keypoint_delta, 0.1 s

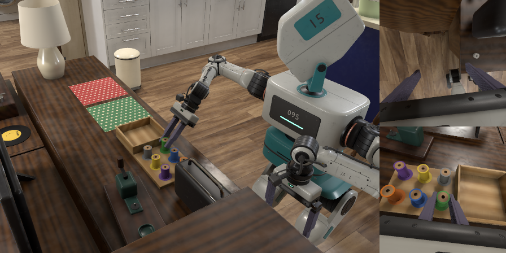R -76 854 1162, -53 77 -36, -55 0 84, 32. L 308 787 700, 0 100 0, -61 0 79, 128. Base. Camera 1659, 2 55 83, 100 -3 0

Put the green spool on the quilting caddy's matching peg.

R500509500497500504503500496 L500500500
